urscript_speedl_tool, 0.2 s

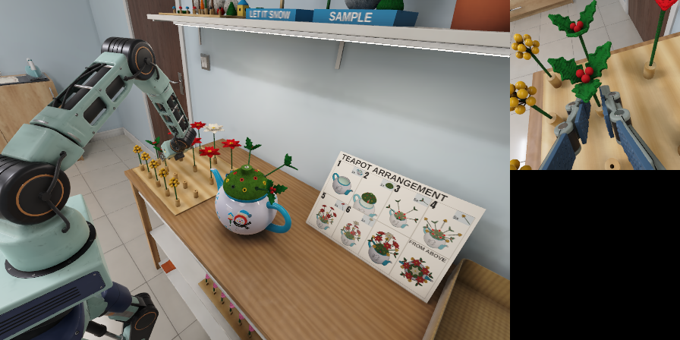R -395 568 987, -53 64 56, 73 0 68, 17. Base. Camera 666, 2 53 84, 100 -4 0

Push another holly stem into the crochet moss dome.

speedl(in_tool([-0.002, 0.000, 0.078, 0.00, 0.00, 0.00]), a=5)
rq_move(224)
set_base([0.000, 0.000, 0.00])
